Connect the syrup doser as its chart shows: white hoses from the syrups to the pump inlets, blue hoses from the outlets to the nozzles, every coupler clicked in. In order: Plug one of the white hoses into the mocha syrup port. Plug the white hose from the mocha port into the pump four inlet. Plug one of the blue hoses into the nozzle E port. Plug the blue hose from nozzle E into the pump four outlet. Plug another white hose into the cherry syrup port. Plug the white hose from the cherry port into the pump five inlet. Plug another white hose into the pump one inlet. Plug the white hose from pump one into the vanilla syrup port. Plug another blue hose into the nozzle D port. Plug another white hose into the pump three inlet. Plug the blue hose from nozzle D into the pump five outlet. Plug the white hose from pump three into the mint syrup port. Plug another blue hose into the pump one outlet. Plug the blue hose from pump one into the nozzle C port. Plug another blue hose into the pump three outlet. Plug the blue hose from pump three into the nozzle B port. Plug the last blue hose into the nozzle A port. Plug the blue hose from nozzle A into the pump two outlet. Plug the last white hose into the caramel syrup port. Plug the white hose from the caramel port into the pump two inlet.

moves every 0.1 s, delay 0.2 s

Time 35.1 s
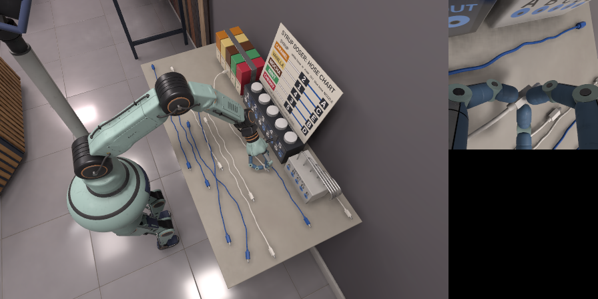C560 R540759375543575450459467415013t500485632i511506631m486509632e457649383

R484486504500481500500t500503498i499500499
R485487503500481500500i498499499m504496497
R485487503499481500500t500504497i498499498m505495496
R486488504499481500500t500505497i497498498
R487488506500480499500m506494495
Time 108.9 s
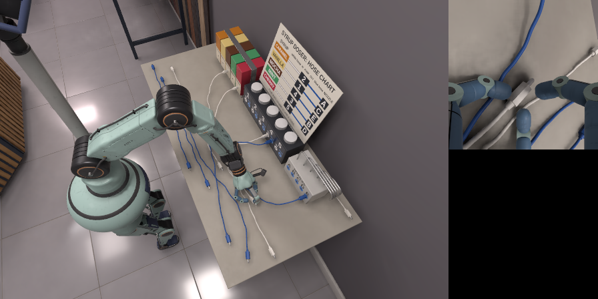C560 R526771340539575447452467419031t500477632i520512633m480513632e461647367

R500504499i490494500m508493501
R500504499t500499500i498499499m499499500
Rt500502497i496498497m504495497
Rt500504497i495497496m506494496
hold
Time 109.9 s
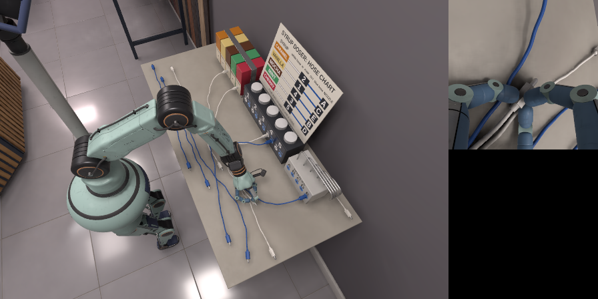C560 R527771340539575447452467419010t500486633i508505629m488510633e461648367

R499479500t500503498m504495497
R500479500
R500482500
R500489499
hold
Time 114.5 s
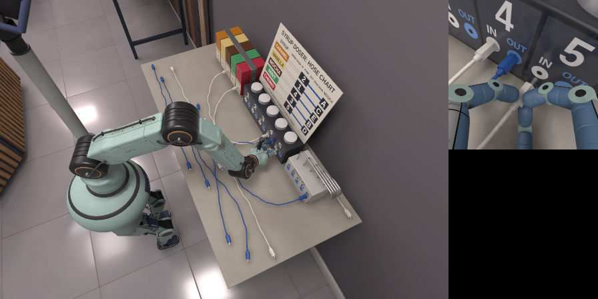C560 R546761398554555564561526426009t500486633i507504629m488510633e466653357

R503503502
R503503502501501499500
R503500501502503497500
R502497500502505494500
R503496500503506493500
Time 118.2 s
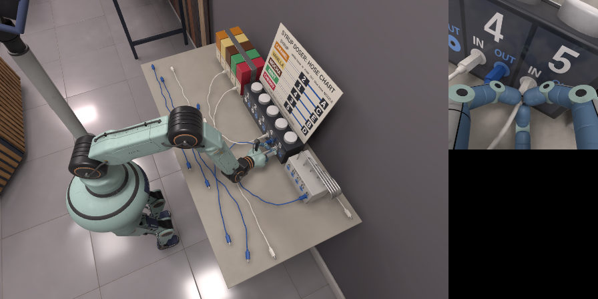C560 R550760398572534561559518421007t500488631i508504631m488506631e469661359

R509503507i486492489
R505502504m516492489
R500501501
R497501499m515492489
R495501498t500510494i487492490m514492490
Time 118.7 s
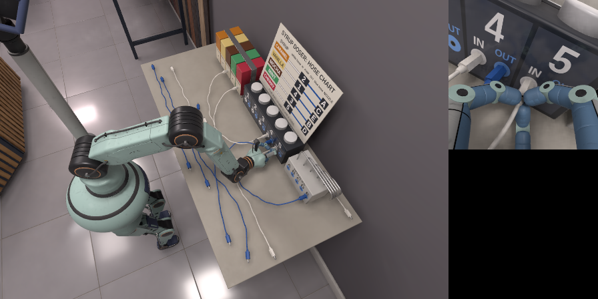C560 R549760398572533561559518421007t500489631i508505631m488506631e469661359

R495501498t500509494i489493492m512493491
Rt500507495i494496496m509494493
Rt500505496i496498498m506495495
Rt500504498i498498500m505496497
Rt500503498i499499500m504496497
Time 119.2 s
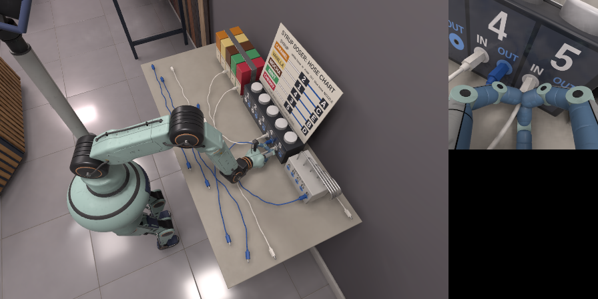C560 R548761398572533561559518421003t500490632i505503630m490507632e469660359

Rt500499499i503501501m500498498
R500499499t500491500i510506501m494502499
R499494495t500487501i515508502m489505500
R497489489t500488501i513507502
R492486480t500493500
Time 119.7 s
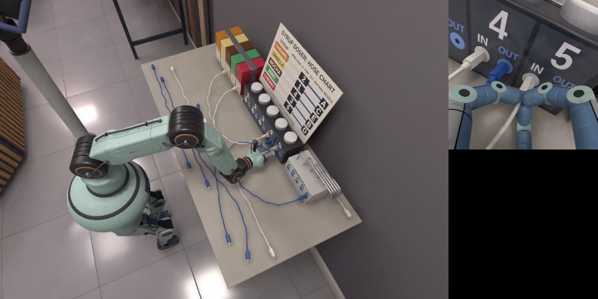C560 R548761398572533561559518421006t500488632i508504631m490507632e469660359

R487485472499501500500
R483486464495505500500i501501500
R480489462492509500500
R481492466490512500500
R485495471489514501500
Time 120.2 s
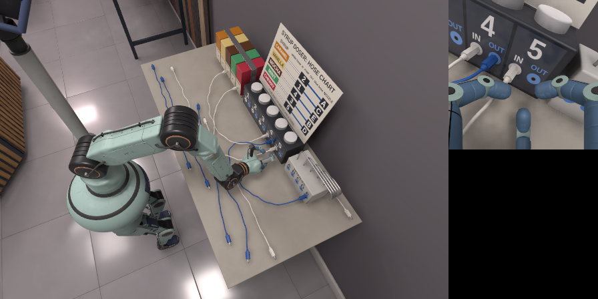C560 R543754385574535557556515419031t500476633i521511633m480512633e465651352

R489497474489516503500
R491498475489516503500
R493499475490516504500
R495499474490516505500
R496499474490516505500
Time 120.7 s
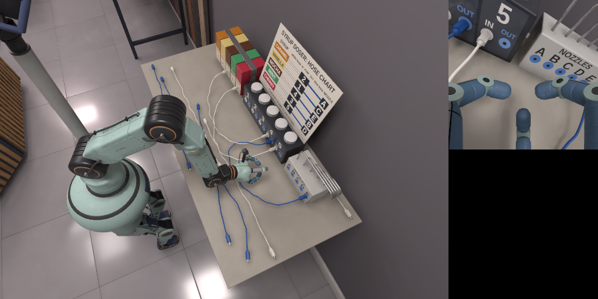C560 R536751368584545530534499406032t500476633i520512633m480512633e457640352

R497499474491517506500
R498500475492517507500
R498500475492517507500
R498501475492517507500
R499501476493516508500
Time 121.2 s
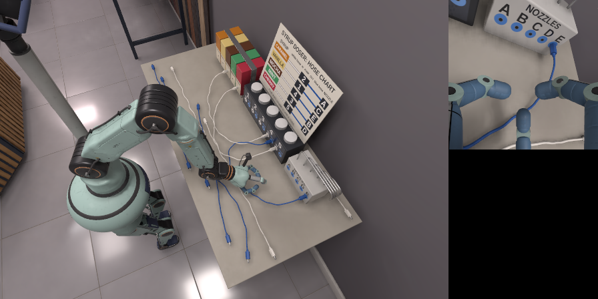C560 R534751352583555496506484401032t500476633i520512633m480512633e453635356

R499500476494516508500
R499500476494517508500
R499500475495517509500
R500501475497517509500
R500501474498518507500
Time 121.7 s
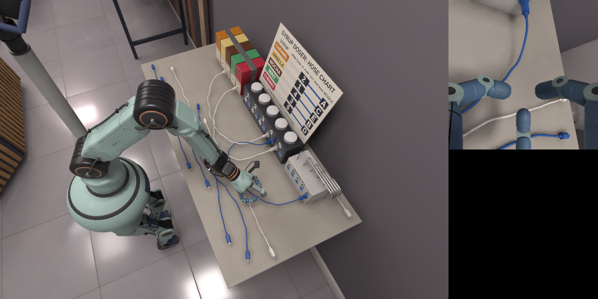C560 R533752338569563466480471406032t500476633i520512633m480512633e452634358

R499501473500518506500
R500501473502518505500
R501502471503518504500
R503505466504519503500
R505508463504518502500
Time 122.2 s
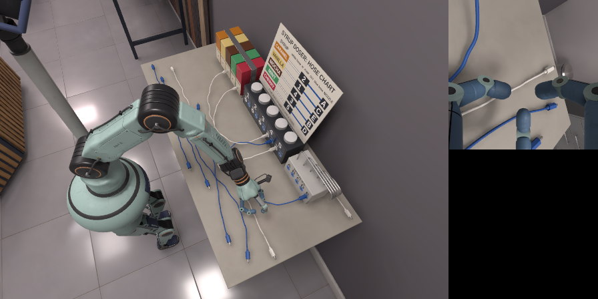C560 R532752323546570446456465417032t500476633i520512633m480512633e454636356

R508511462503513502500
R510512463502509501500
R510511471
R508509480
R504505489
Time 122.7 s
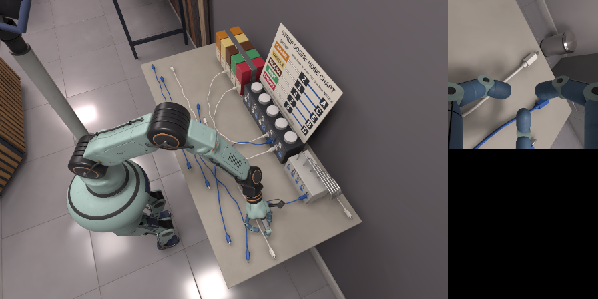C560 R535757303527575440436467430032t500476633i520512633m480512633e461645347

hold
hold
hold
R504504494
R508508487
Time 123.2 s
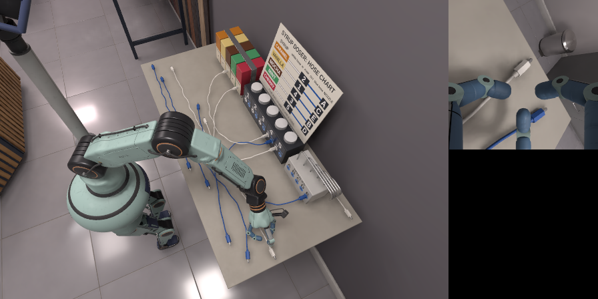C560 R538760298527575440436467431032t500476633i520512633m480512633e463648344

R510511482
R511513480
R510516483
R507517489
R503516494
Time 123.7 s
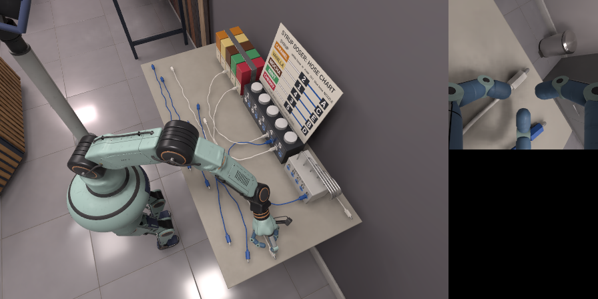C560 R542764291526575440436467431032t500476633i520512633m480512633e466655340

R501513498
R500508500
Rt500507500i495497500m505497500
R500504500t500512500i489494500m510493500
Rt500512500
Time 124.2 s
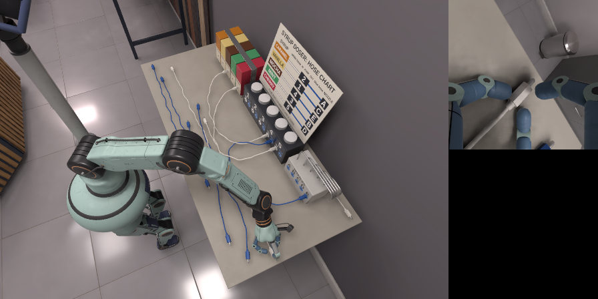C560 R544771288527575440436467431031t500477632i520512633m480512632e468661338

R500504499t500500499i498499498m502498499
Rt500500497i498499496m502497496
Rt500500497i499499496m503496495
Rt500503499i496498498m504495497
Rm503495498
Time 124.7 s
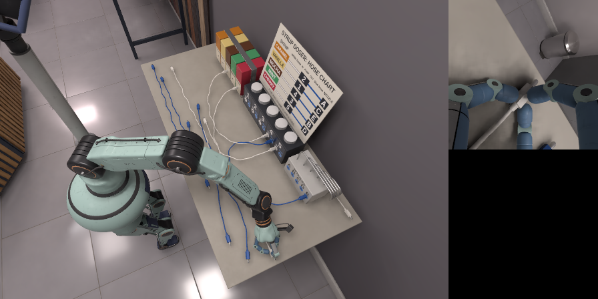C560 R544772288527575440436468431014t500485632i512507631m487510632e468661338

R500500500i498499500
R500495500
R500489500499500500500
R500482500t500502499i502501501m501496499
R500479500t500501499i503501502m500497499
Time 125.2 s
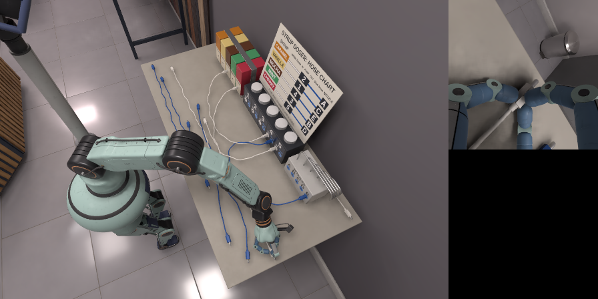C560 R544771288527575440436467431011t500485632i509505629m488509632e468661338

R500479500
R500481500
R500489500
hold
R500500500
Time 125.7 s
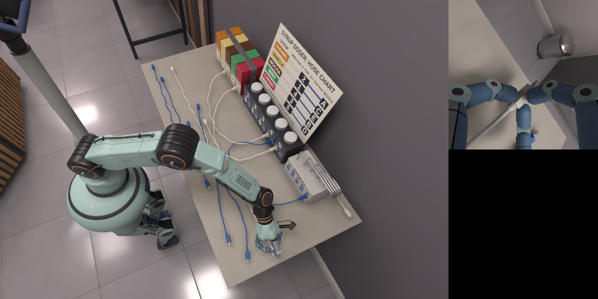C560 R544761288527575440436467431014t500484632i511506631m486508632e465654339

hold
R499499502
R496494511500499500500t500502499i499500500m502497499
R493488521500498500500t500503499m503497499
R489482533498496500500i498499499
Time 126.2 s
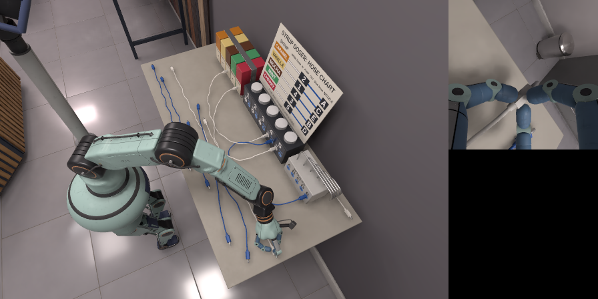C560 R544759288527575439436467431014t500484632i512506631m486508632e465653339

R485478541497492499500m503497498
R484477543496488498500t500503498
R483476543495485497500t500504498i498499499m504496497
R484478541495483497500m505495496
R485479539495482497500m504496497
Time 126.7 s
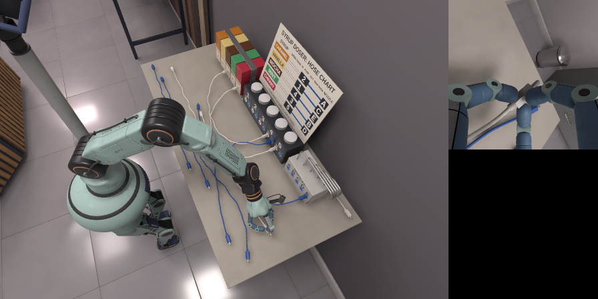C560 R537749308538571441446465424012t500485632i510506630m487509633e457640349

R485480537496482497500t500504497m505495496
R485480538497482497500
R486479538497481497500t500505497i499499499m506494495
R486479537498481497500i498498499
R486480538499481497500t500506496i497498498m507493494
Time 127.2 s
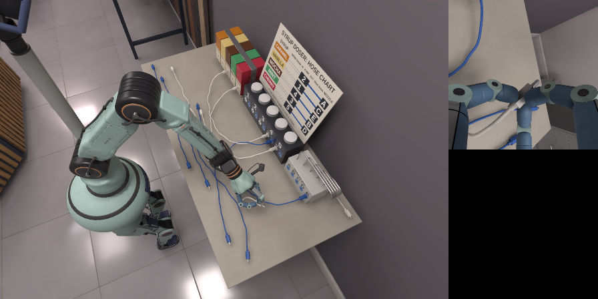C560 R528737329561563452472461412011t500485632i509505630m487509633e443626357

R486481540499481498500
R487484541499481499500i498499499
R489488542500481500500i499500500
R491492544500480501500
R492496545500480501500
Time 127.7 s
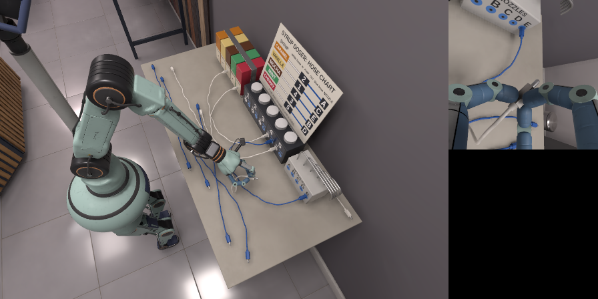C560 R521727351577559476502460409010t500485632i507504628m487509633e429616360

R493500546501480502500i500500501m507492493
R494503545501480503500
R495503545500480504500
R496503545500481504500
R495503547499481505500
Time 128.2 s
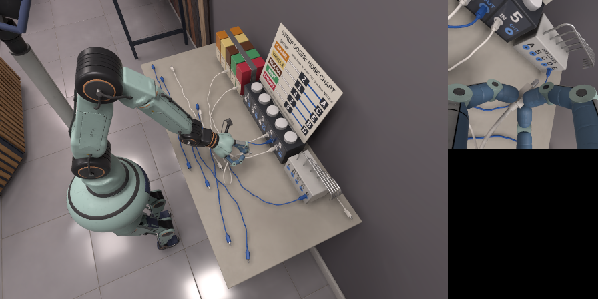C560 R516726376578562505536461416010t500485632i507504629m487509633e423613363

R495504549499481505500
R495503552499484504500
R495504554499487504500i501500502m507491493
R494504556500491503500
R494504557501495501500
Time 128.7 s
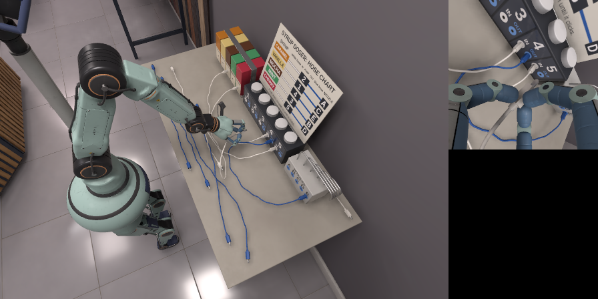C560 R512728403568568526564463433010t500485632i507504629m487509633e423613367

R493504558
R493506556i501501501m506491493
R494511556t500505496i502502502m505492494
R496517553t500505497m505492495
R498525550t500506496i501501501m506492494
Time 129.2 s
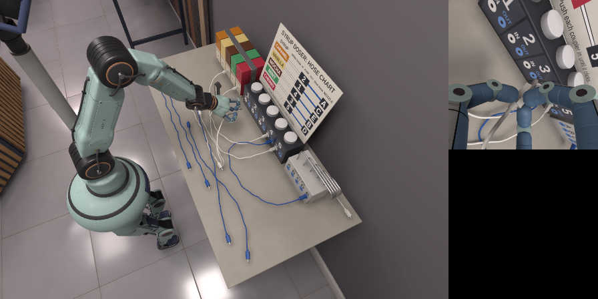C560 R507731433565570530568464437010t500485632i508504630m487509633e424618380

R500531546t500505497i501500501m505493495
R503536542t500506496i499499500m505492494
R505538538i498498499m506492494
R508538533t500507496m507491494
R511535527t500506496
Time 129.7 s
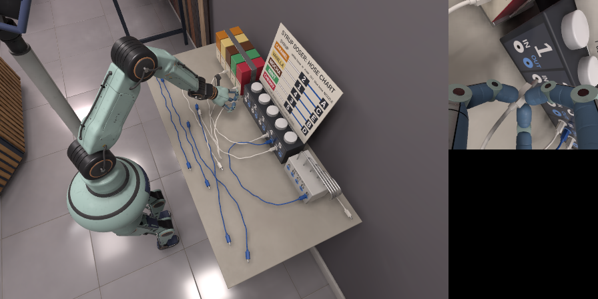C560 R507747458565570530569464437012t500485632i509505631m487509633e431631398

R512528518
R512520510m507491493
R508510504
Rt500505497i502501501m504493495
hold
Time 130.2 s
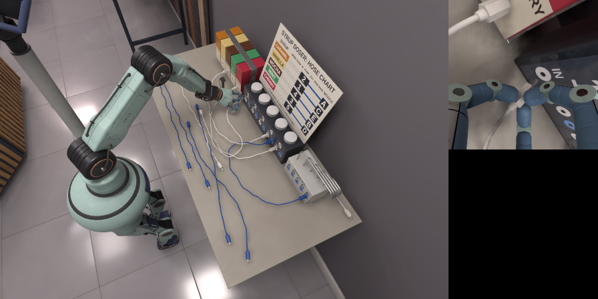C560 R512762469565570530568464437011t500485632i509504630m487508633e438648410

hold
hold
hold
R503499501501502499500t500506496i499499499m505492494
R506499503502504497500i498499499m506492494
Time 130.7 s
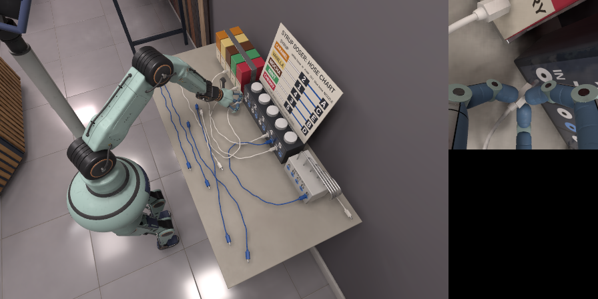C560 R512762469565570531569464437012t500485632i510505631m487509633e438649410

R506501503
R505502501
R505501500
R504501500500500499500
R503500500502500496500
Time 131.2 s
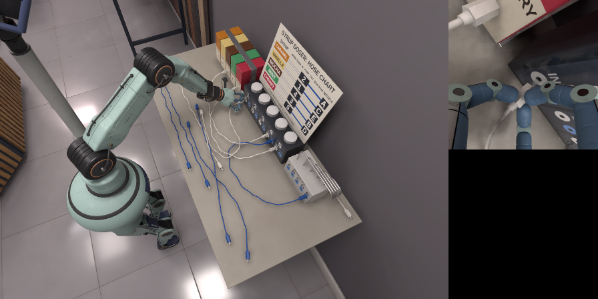C560 R515763470568567530565463434011t500485632i509505630m487509633e439651411

R501498501503500492500
R501497501504500490500
R501497501505500490500i498500499
R502497501504500491500t500505497i499500499m505493495
R503497502503500492500t500504498m505495496
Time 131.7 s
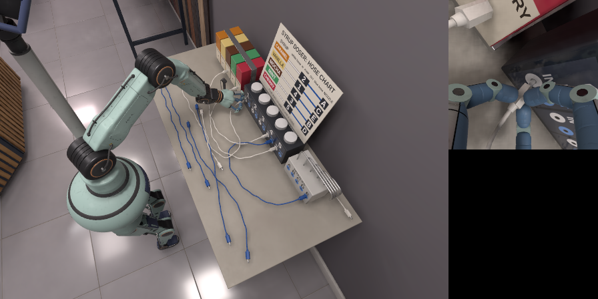C560 R516762470575558533561460432011t500485632i508504630m486508633e439653412

R504499502503500493500i501501501m505496497
R504500502502500495500t500505497i501500500m506495496
Ri499499499m507494495
Rt500506496m508494494
Rt500507496i497498498m509493494
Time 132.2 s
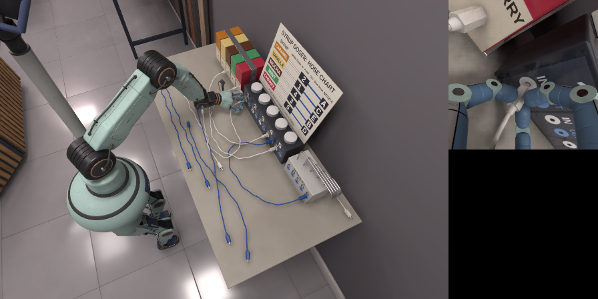C560 R517761471581547536556456430012t500484633i508505629m485508633e439656414

Rt500508495i497498498m510493493
hold
R503499501m511492493
R504498502
R505498502
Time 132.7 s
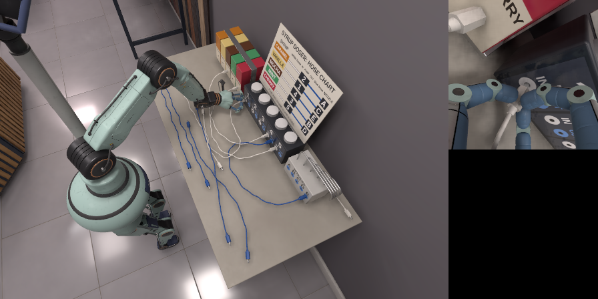C560 R517760471581547536556456430009t500485632i505503627m486508632e439656414

R505499502
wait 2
R502499501t500506497m508494495
R501499501t500502499m503498498
R501499500t500499500i501501500m499500500
R499500500t500497500i502501500m498501500
